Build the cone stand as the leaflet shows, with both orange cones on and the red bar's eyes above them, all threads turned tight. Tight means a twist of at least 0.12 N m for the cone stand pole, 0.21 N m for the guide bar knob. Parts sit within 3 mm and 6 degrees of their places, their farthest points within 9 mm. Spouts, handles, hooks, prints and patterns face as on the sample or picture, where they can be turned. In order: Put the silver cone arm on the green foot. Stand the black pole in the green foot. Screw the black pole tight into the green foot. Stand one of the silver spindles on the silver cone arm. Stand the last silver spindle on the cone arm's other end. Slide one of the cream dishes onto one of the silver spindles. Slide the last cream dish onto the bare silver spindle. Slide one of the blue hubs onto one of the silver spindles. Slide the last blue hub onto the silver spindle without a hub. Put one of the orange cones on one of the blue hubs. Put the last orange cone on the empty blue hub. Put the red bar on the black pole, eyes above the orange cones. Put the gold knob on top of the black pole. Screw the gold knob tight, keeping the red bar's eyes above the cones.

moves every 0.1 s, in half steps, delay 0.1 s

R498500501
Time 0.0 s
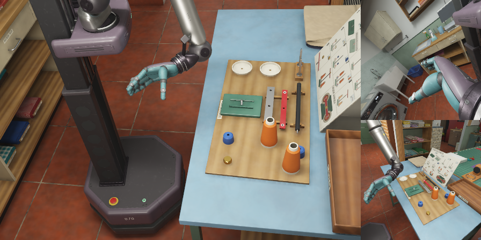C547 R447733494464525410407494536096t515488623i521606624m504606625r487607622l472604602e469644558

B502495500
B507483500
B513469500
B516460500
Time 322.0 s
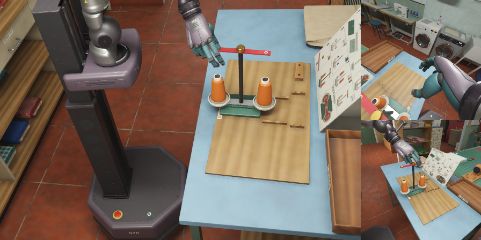C547 R505709505541591498499499400065t515507625i523587626m506587625r490540566l479539559e405631562

hold
hold
hold
hold
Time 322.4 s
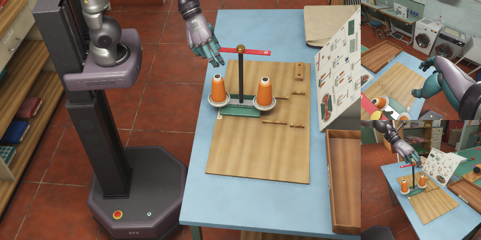C547 R505709505541591498499498400065t515507625i523587626m506587625r490540566l479539559e405631562

hold
hold
hold
hold
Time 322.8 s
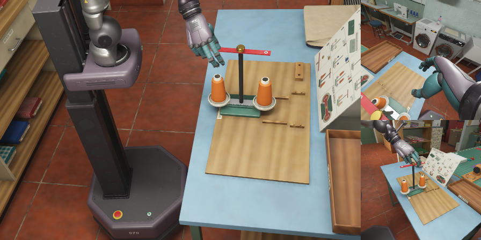C547 R505709505541591498499498400065t515507625i523587626m506587625r490540566l479539559e405631562

done
